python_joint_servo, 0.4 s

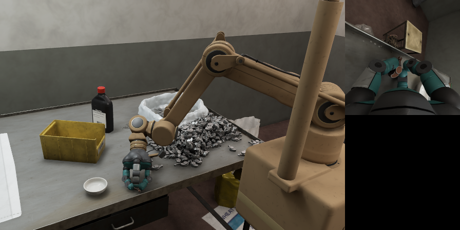R joints -46 73 151 54 103 -39, 299 523 28, -72 38 -58, 15 90 41, 14, tips 0 -20 119, 11 6 115, -17 10 119. Torso joints 122. Camera -459 860 680, 77 -47 -42, -50 -86 5
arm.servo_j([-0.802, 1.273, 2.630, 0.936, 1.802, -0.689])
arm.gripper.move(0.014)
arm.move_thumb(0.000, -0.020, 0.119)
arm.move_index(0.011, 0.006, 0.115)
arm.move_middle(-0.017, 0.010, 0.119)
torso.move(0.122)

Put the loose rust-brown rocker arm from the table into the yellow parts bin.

arm.servo_j([-0.782, 1.154, 2.549, 0.887, 1.712, -0.583])
arm.gripper.move(0.000)
arm.move_thumb(0.000, -0.015, 0.116)
arm.move_index(0.010, 0.006, 0.115)
arm.move_middle(-0.011, 0.006, 0.115)
